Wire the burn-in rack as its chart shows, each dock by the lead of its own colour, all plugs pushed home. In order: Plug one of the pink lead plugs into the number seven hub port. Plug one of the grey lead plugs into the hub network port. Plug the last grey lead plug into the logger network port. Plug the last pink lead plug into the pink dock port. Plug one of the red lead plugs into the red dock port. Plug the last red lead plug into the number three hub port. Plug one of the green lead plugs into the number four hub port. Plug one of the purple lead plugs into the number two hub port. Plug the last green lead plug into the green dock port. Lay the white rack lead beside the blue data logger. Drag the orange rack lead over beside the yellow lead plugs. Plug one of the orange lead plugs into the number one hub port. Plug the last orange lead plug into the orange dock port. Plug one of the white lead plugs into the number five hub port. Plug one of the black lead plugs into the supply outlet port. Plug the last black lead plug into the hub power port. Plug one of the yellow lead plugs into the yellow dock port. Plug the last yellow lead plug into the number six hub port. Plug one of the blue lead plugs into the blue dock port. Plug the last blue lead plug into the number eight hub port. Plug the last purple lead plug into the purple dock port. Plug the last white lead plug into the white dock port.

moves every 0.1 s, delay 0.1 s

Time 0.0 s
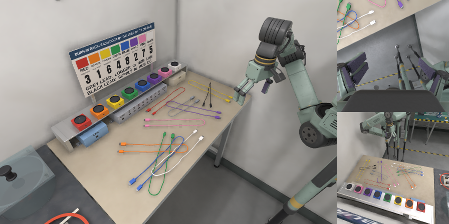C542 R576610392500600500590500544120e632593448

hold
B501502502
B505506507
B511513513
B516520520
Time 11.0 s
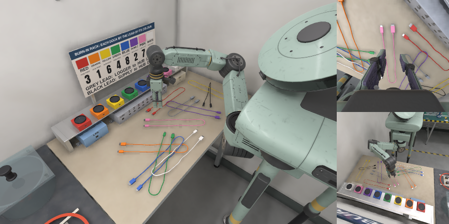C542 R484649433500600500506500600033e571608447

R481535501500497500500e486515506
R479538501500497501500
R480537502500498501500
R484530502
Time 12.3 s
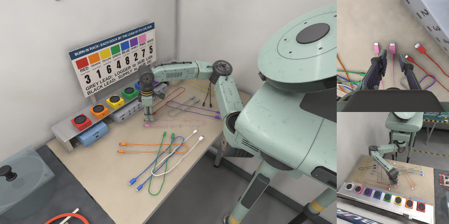C542 R472672434500600500501500600031e560619451

R499512501
R499510500501500500500
R499506500
hold
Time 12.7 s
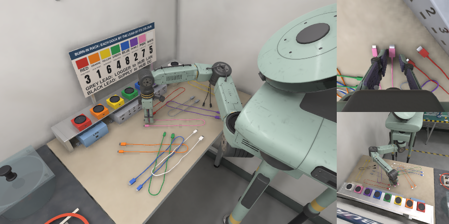C542 R471677435500600500500500600031e560621452

R500501500
hold
hold
R500500500500500500477
hold
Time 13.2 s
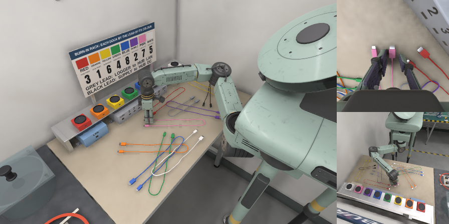C542 R471677435500600501500499600031e560622452

hold
hold
hold
hold
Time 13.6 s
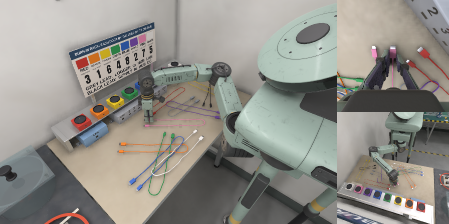C542 R471677435500600501500499600015e560622452

hold
hold
hold
hold
R500490500
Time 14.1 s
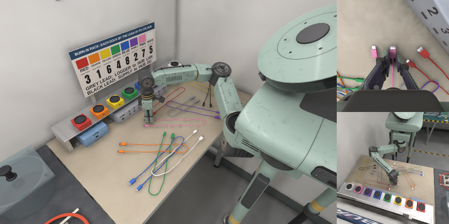C542 R471677435500600501500499600015e560622452

R501480501
R505471506499503500500e505485496
R509471512499508499500
R514479520500513500500
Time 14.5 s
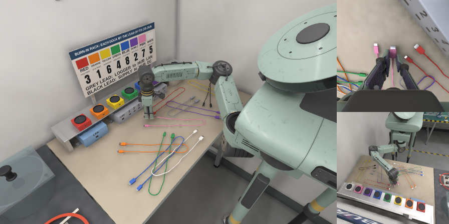C542 R472670435500600500501500600015e561618451

R518492525500517500500
R520498529500519500500e522496498
R519499529500519499500
R519499530500519499500
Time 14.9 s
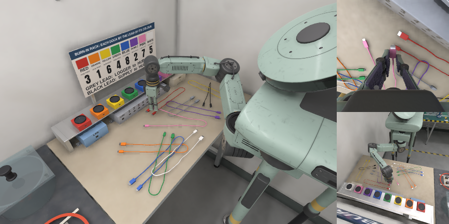C542 R479665445500600500524500597015e569615450

R518502530500519500500
R515508532501518500500e515500499
R511513535501518500500
R503515537501515500500
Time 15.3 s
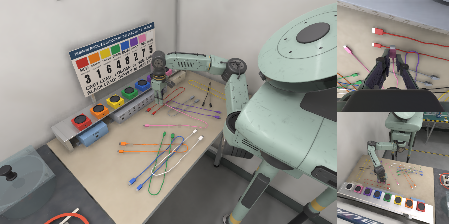C542 R487666458500600500550500587015e576615450

R496517537500512500500
R489511528501507500500e486506503
R487505517
R490500507
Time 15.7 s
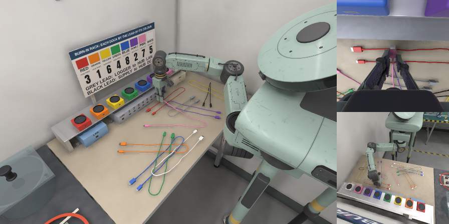C542 R487672471500600499564500577015e574619451

R496500502500500501500
R499500500
hold
hold
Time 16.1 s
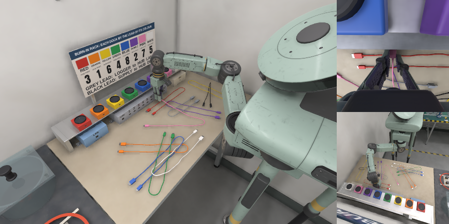C542 R484672474500600500565500576015e571619451

R498500498
R497500497
hold
hold
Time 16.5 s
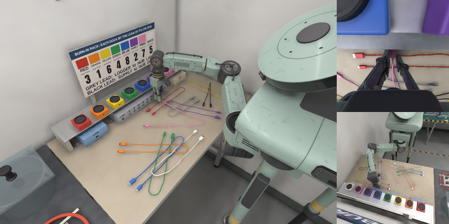C542 R483672474500600500565500576015e571619451

hold
R500500499
R500500498500499500500
hold
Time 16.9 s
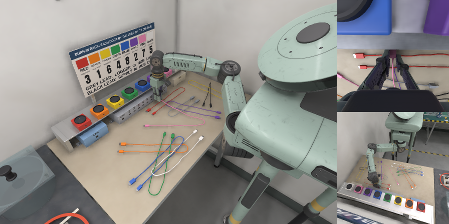C542 R483672473499600500565500576015e571619451

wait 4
R501500500
hold
hold
hold
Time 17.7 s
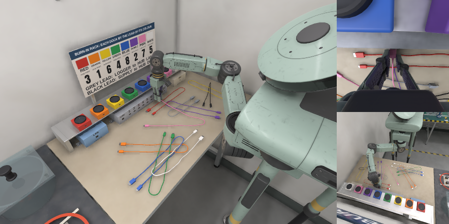C542 R483672473500600500564500577015e571619451

hold
R501501502
R502501503
hold
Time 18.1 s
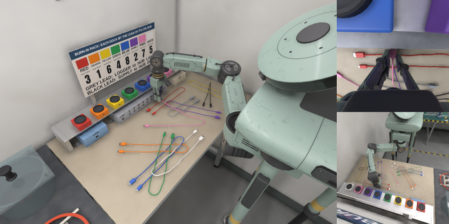C542 R483672473500600500564500577015e571619451

R500500501
hold
hold
R499500500
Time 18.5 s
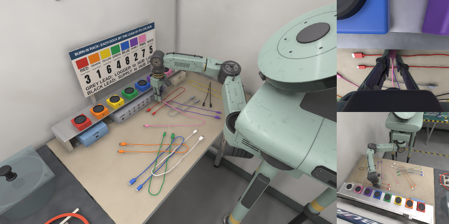C542 R484672474500600500564500577015e571620452

R498500500
R498501500
R498501501
hold
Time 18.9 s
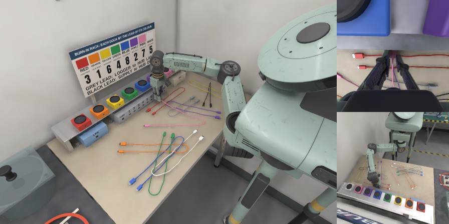C542 R483672474500600500564500577015e571620452

R498501502
hold
hold
R499501502
hold
